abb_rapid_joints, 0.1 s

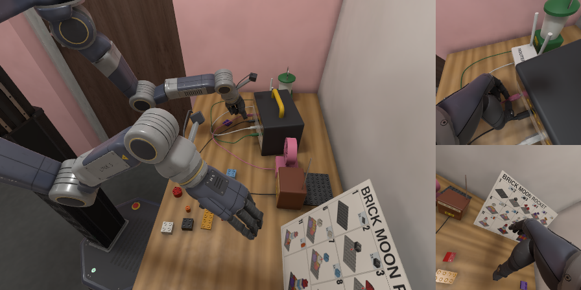R joints -29 45 16 81 -20 -87 8, 599 -56 237, 0 0 -100, 100 0 0, 96, tips 15 -12 123, 21 106 124, 4 106 125, -13 107 122, -28 104 102. L joints 47 26 -29 72 -10 -79 105, 493 478 43, 45 -12 -89, 38 -87 31, 0, tips 16 -37 106, 19 -54 108, 6 -45 63, -10 -43 56, -22 -42 51. Torso joints 628. Base. Camera 689 -282 693, -28 64 -72, 94 34 -7
T_ROB_R: MoveAbsJ [-29.4,44.7,16.3,80.9,-19.8,-87.1,8.2], vmax, fine, tool0;
T_ROB_R: g_MoveTo 96.0;
T_ROB_R: Set_thumb [15.0,-12.0,123.1];
T_ROB_R: Set_index [21.1,105.6,124.2];
T_ROB_R: Set_middle [3.9,106.3,125.3];
T_ROB_R: Set_ring [-12.5,106.7,121.6];
T_ROB_R: Set_little [-28.1,104.4,102.2];
T_ROB_L: MoveAbsJ [47.2,25.6,-29.0,72.4,-9.5,-79.4,105.5], vmax, fine, tool0;
T_ROB_L: g_MoveTo 0.0;
T_ROB_L: Set_thumb [16.5,-36.8,106.2];
T_ROB_L: Set_index [18.8,-53.8,108.0];
T_ROB_L: Set_middle [6.4,-45.3,62.9];
T_ROB_L: Set_ring [-10.0,-42.9,56.1];
T_ROB_L: Set_little [-22.2,-42.0,51.4];
Set_torso [628.4];
Set_base [0.0,0.0,0.0];

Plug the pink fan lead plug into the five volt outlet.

T_ROB_R: MoveAbsJ [-29.4,44.8,16.3,80.6,-19.8,-87.0,8.3], vmax, fine, tool0;
T_ROB_L: MoveAbsJ [46.6,26.7,-29.0,71.6,-9.3,-78.7,105.7], vmax, fine, tool0;
T_ROB_L: g_MoveTo 0.6;
T_ROB_L: Set_thumb [19.6,-49.1,99.3];
T_ROB_L: Set_index [21.7,-42.0,100.3];
T_ROB_L: Set_middle [6.3,-44.8,63.6];
T_ROB_L: Set_ring [-10.1,-42.7,56.2];
T_ROB_L: Set_little [-21.5,-41.1,52.3];
Set_base [0.2,0.1,0.0];
